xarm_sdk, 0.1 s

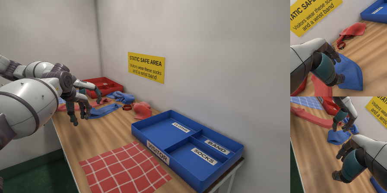R 513 -136 90, 0 0 -100, 75 66 0, 44, tips 21 26 153, 30 90 155, 6 90 154. L 631 43 84, 16 -1 -99, -98 7 -16, 44, tips 22 -27 153, 30 -91 154, 6 -93 154. Base. Camera 382 -884 477, 54 76 -36, 82 -57 1
right.set_servo_cartesian([512.5, -135.9, 89.6, -179.9, -0.1, 131.4])
right.set_gripper_position(315)
right.move_thumb(21.4, 25.7, 153.3)
right.move_index(29.8, 90.1, 154.8)
right.move_middle(5.9, 90.3, 154.3)
left.set_servo_cartesian([631.2, 43.1, 84.2, -170.7, 0.4, -94.1])
left.set_gripper_position(316)
left.move_thumb(21.7, -26.9, 153.0)
left.move_index(30.1, -90.5, 154.4)
left.move_middle(6.0, -92.7, 154.0)
base.move(0.0, 0.0, 0.0)

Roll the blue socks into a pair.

right.set_servo_cartesian([512.5, -135.9, 89.7, -179.9, -0.1, 131.4])
right.set_gripper_position(316)
right.move_thumb(21.5, 25.3, 153.3)
right.move_index(30.1, 90.4, 154.3)
left.set_servo_cartesian([639.6, 43.6, 76.0, -174.1, 0.1, -98.1])
left.set_gripper_position(336)
left.move_thumb(21.0, -24.2, 153.5)
left.move_index(30.1, -92.1, 155.1)
left.move_middle(5.9, -92.7, 154.2)
base.move(-0.1, -0.1, 0.0)
